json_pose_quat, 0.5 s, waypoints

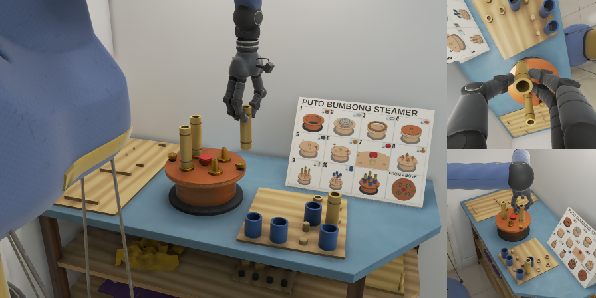R 699 -165 289, -1 -1 -100, -94 34 0, 23, tips 0 -24 176, 15 22 177, -15 21 178. Base. Camera -397 -613 696, 83 39 -40, 43 -90 0
{"arm": {"position": [0.699, -0.165, 0.289], "rotation": [0.005, 0.576, -0.817, 0.002], "gripper": 0.023, "thumb": [0.000, -0.024, 0.176], "index": [0.015, 0.022, 0.177], "middle": [-0.015, 0.021, 0.178]}, "base": [0.000, 0.000, 0.000]}

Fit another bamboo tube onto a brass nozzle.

{"arm": {"position": [0.729, -0.084, 0.275], "rotation": [0.004, 0.577, -0.817, 0.004], "gripper": 0.009, "thumb": [0.000, -0.011, 0.171], "index": [0.015, 0.012, 0.174], "middle": [-0.015, 0.010, 0.174]}}
